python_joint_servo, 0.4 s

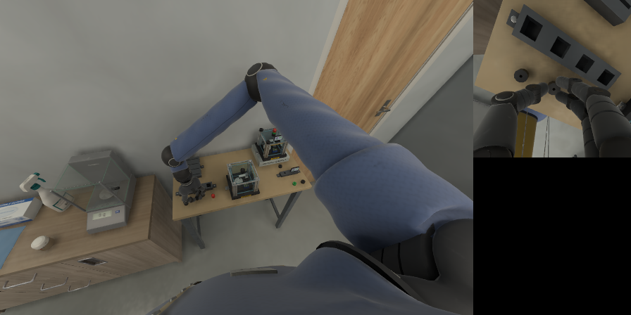R joints 90 4 -124 102 -60 -9 -110, 609 94 34, 4 -5 -100, 45 -89 7, 12, tips 0 -18 175, 15 16 177, -15 17 177. Torso joints 894. Base. Head -14 48. Camera 135 -22 857, 64 -16 -75, -25 -97 0
arm.servo_j([1.572, 0.062, -2.161, 1.781, -1.051, -0.154, -1.918])
arm.gripper.move(0.012)
arm.move_thumb(0.000, -0.018, 0.175)
arm.move_index(0.015, 0.016, 0.177)
arm.move_middle(-0.015, 0.017, 0.177)
torso.move(0.894)
base.move(0.000, 0.000, 0.000)
head.move(-0.250, 0.838)

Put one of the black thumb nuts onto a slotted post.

arm.servo_j([1.680, 0.134, -2.126, 1.920, -1.088, -0.113, -1.970])
arm.gripper.move(0.000)
arm.move_thumb(0.000, -0.002, 0.168)
arm.move_index(0.015, 0.002, 0.172)
arm.move_middle(-0.015, 0.003, 0.172)
head.move(-0.249, 0.838)
